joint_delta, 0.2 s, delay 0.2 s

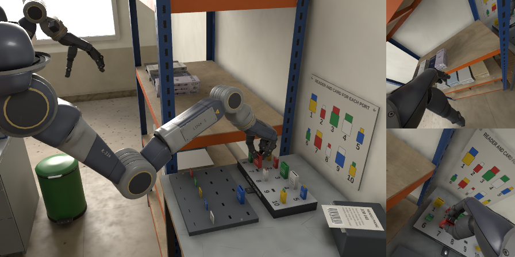R joints -10 43 7 66 -14 -71 21, 671 -161 74, 5 6 -100, 96 -27 3, 6, tips 15 36 124, 24 56 126, 6 57 125, -10 43 56, -22 41 51. L joints -87 -60 135 130 76 -107 15, 326 355 259, 0 0 -100, -100 0 0, 96, tips 15 12 123, 21 -106 124, 4 -106 125, -13 -107 122, -28 -104 102. Torso joints 635. Base. Camera 66 -790 583, 46 77 -44, 85 -52 -2

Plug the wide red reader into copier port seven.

R501498500497499506501494t502518493i498490496m500493497r500500500l501499501 B500500500
